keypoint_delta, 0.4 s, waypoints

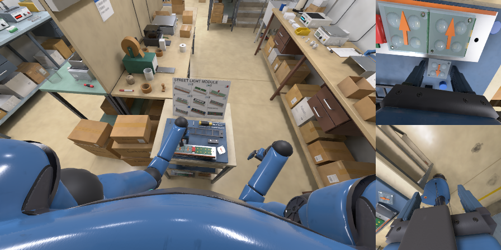R 414 746 208, 0 100 0, 79 0 -61, 94. L -38 816 386, -1 100 0, -98 -1 18, 62. Base. Camera 845, 0 84 54, 100 0 0

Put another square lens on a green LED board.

L500500500524500496476499504
